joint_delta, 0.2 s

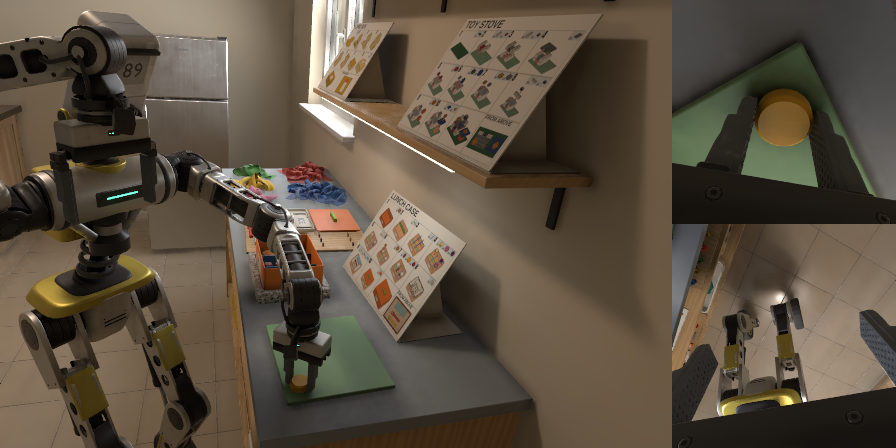R joints 153 27 -129 75 141 -103 34, 422 -198 453, 0 0 -100, 0 -100 0, 110. L joints 75 8 -81 47 -106 85 -41, 573 79 27, 0 0 -100, -99 -17 0, 41. Torso joints 390. Base. Camera 1041 -544 697, -51 78 -37, 82 57 7

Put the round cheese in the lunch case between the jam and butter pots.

L500502500504500501501498 B500500500
